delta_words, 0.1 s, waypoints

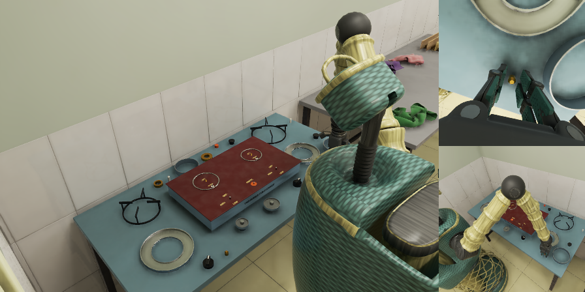R 503 1057 1416, 0 100 1, 66 0 75, 28. Base. Camera 1080, -3 56 83, 100 6 0

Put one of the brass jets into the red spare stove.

R up 1 tipaway 0 close 20 B500500500
